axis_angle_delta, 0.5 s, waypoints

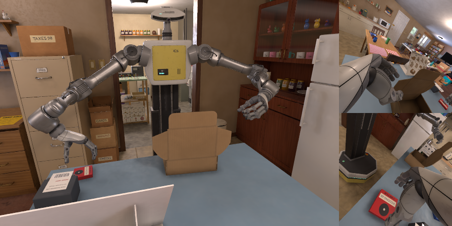R 560 -493 85, 0 0 -100, -19 98 0, 95, tips 10 -4 134, 25 107 135, 6 107 135, -11 106 131. L 603 257 262, -4 -90 -43, -100 5 0, 35, tips 14 -25 134, 25 -77 135, 6 -76 135, -11 -77 131. Base. Camera 1403 -227 542, -94 16 -31, 18 98 -2

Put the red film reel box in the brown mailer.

right position: 0.0 0.0 -7.1; rotation: 0.05 0.16 0.99 0.5; gripper: 9.6; thumb: 0.0 0.0 0.0; middle: 0.0 0.1 0.0; ring: 0.0 0.0 0.0
left position: 0.0 0.0 0.0; gripper: 3.5; thumb: 0.0 0.0 0.0; index: 0.0 0.0 0.1; middle: 0.0 0.0 0.0; ring: 0.0 0.1 0.0
base: 0.0 0.0 0.0
